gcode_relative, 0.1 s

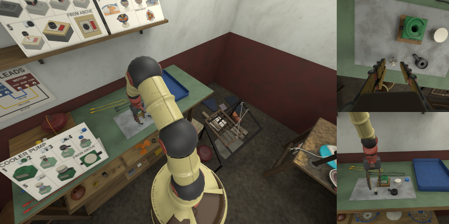R 573 -207 82, 0 -1 -100, 0 -100 1, 46. Camera 26 130 926, 39 -49 -78, -78 -63 0

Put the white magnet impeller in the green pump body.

G91 G1 X0.1 Y-1.2 Z-3.6
